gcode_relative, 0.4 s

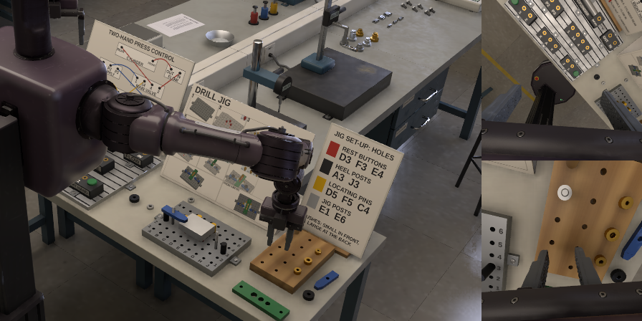R 424 -434 76, -1 0 -100, 24 -97 0, 36. L 367 249 454, 0 0 -100, 64 -77 0, 110. Base. Camera -858 -992 1274, 73 39 -57, 52 -85 8

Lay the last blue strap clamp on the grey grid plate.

T1 G91 G1 X17.8 Y-100.0 Z-12.0 A-0.1 B0.1 C-23.5 S35.7
T2 G91 G1 X0.0 Y-0.4 Z0.1
